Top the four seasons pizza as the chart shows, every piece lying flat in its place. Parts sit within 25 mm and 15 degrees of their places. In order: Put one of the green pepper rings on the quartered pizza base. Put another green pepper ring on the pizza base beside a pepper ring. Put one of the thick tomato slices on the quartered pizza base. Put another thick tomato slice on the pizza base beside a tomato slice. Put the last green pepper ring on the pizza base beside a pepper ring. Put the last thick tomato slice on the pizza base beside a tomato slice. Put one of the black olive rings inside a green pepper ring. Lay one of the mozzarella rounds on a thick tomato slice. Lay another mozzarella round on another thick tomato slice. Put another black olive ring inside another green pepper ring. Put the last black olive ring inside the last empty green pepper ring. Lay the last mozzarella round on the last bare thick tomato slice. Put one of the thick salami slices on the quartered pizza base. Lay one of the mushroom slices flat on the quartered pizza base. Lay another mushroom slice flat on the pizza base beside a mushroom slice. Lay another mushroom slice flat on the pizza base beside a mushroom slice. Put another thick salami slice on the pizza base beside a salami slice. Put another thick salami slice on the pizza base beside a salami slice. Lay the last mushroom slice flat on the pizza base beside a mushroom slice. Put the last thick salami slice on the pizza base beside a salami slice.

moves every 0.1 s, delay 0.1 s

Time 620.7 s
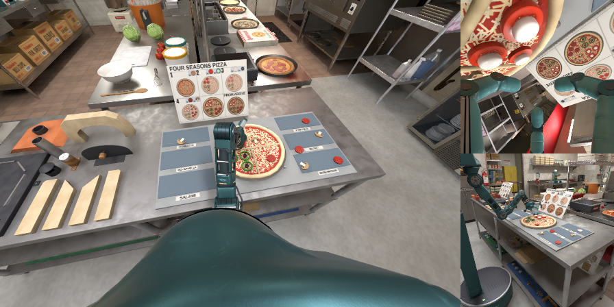C555 R505636383505546589462419544052t500466639i530517639m471517639e497637289 E490555

R469498500505508532500
R469499500502508532500
R470499500498508532500
R470499500494508532500
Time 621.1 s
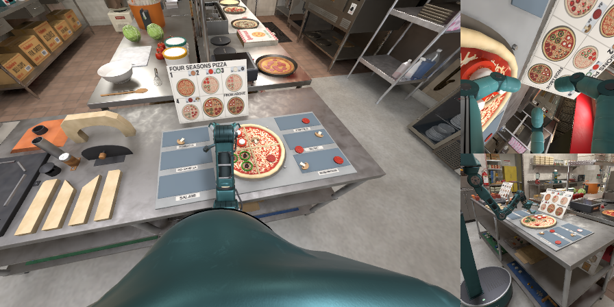C555 R492635382497541591508409541052t500466639i530517639m471517639e496638287 E490555

R471498501491508531500
R471499501488509530500
R471500501485510528500
R471500501483511527500
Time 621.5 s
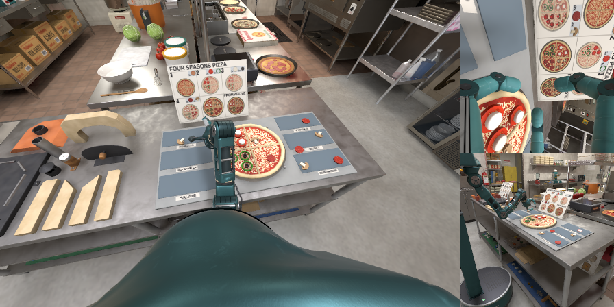C555 R480635382490549587546425547052t500466639i530517639m471517639e496636291 E490555

R471500501483513525500
R470501501482514524500
R468502501481515522500
R468503501480516521500
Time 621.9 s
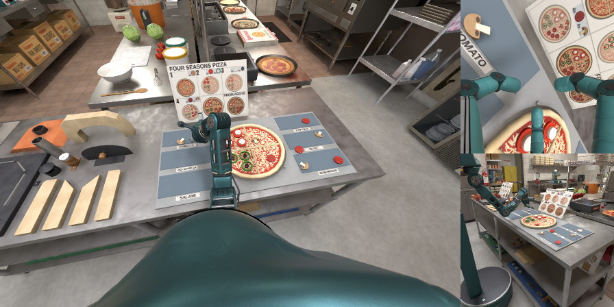C555 R468635382484564575577461550052t500466639i530517639m471517639e494632296 E490555

R469504501478517517500
R471504501476518513500
R470504501474518509500
R471505501473518505500
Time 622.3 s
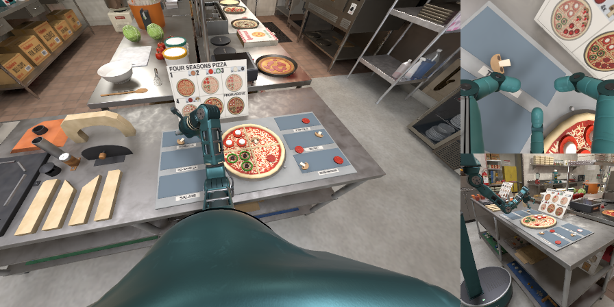C555 R453638382483583552595499532052t500466639i530517639m471517639e489627303 E490555

R471508502474518502500
R470511502474519499500
R471516502476520497500
R475520502478519496500
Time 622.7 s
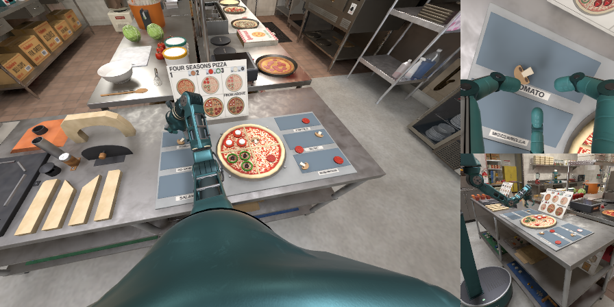C555 R440642382492598520600508503052t500466639i530517639m471517639e480615312 E490555

R483520501484515496500
R491515500490510496500
R497508500496505498500
hold
